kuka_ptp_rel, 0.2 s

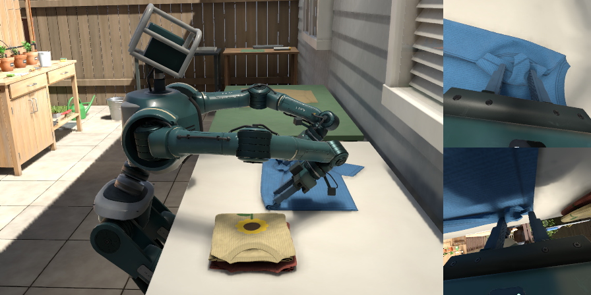R joints 96 25 -112 70 -45 112 -136, 406 -169 833, -77 -1 -64, 1 -100 1, 42. L joints 94 21 -108 60 -50 114 -140, 446 163 834, -71 -1 -70, 0 100 -1, 42. Torso joints 247. Base. Camera 355 -1453 1387, -9 95 -30, 100 8 -3

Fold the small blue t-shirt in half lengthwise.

R: PTP_REL {A1 0.81, A2 0.15, A3 0.40, A4 -0.70, A5 -0.72, A6 0.27, A7 -0.67}
R: GRIP(46.8)
L: PTP_REL {A1 0.66, A2 -0.58, A3 0.22, A4 -1.21, A5 -0.43, A6 0.48, A7 -0.38}
L: GRIP(46.4)
